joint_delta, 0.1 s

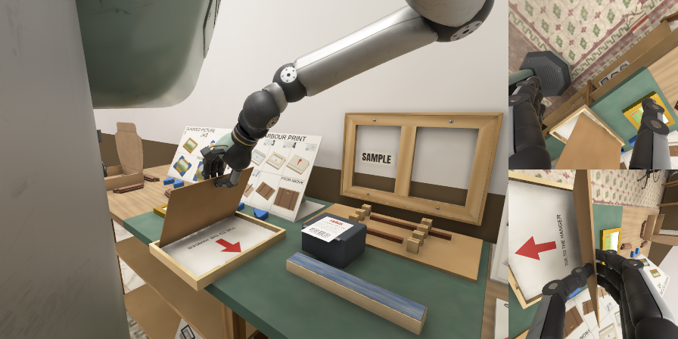R joints 82 62 -111 128 -23 -33 92, 504 -141 187, 54 40 -74, 57 48 67, 0, tips 0 -7 144, 23 7 146, 0 7 146, -23 7 146. L joints 97 33 -110 95 -74 3 -37, 548 185 191, 1 2 -100, 99 -15 1, 126, tips 0 84 140, 23 -82 142, 0 -83 142, -23 -82 142. Torso joints 861. Base. Camera -145 -124 368, 96 -17 -24, -18 -98 -2

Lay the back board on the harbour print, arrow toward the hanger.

R466511476514596455453501t500523488i500481489m500480488r500481489 L500500500501500500501500t500499500i500501500m500500500r500500500 B500500500
